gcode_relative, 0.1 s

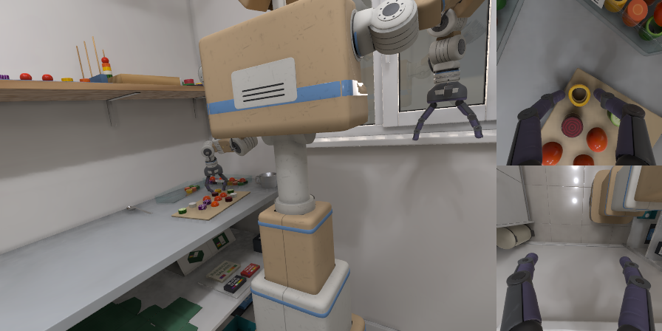R 248 -383 262, 0 0 -100, 0 100 0, 126, tips 0 -74 146, 0 74 147. L 253 570 26, 27 16 -95, 65 -76 5, 44, tips 0 31 147, 0 -30 147. Base. Camera -714 -370 381, 79 59 -18, 58 -81 -12

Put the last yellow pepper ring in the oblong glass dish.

T2 G91 G1 X0.0 Y0.0 Z0.0 A0.0 B0.0 C0.0 S36.8
T2 M100 (thumb) 0.0 -6.1 0.0
T2 M100 (index) 0.0 5.2 0.0
